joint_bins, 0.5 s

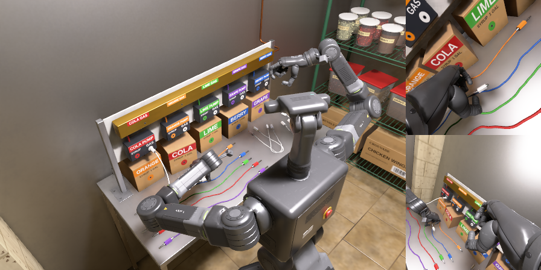R joints 73 83 -17 111 120 -79 11, 335 -308 458, 20 42 -88, 78 47 41, 17, tips 16 24 107, 17 70 108, 6 43 74, -10 40 66, -22 39 59. L joints 70 26 -84 113 36 -85 76, 446 14 56, 0 -1 -100, -99 17 0, 18, tips 17 -24 107, 17 -70 107, 6 -43 74, -10 -40 66, -21 -39 60. Torso joints 311. Base. Camera -322 581 1103, 61 -46 -64, -64 -77 -6

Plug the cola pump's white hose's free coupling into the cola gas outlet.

128 128 128 128 128 128 128 47 128 128 128 128 128 128 128 128 128 128 128 128 128 128 128 122 119 124 111 116 122 139 47 128 128 128 128 128 128 128 128 128 128 128 128 128 128 128 128 128 128 128
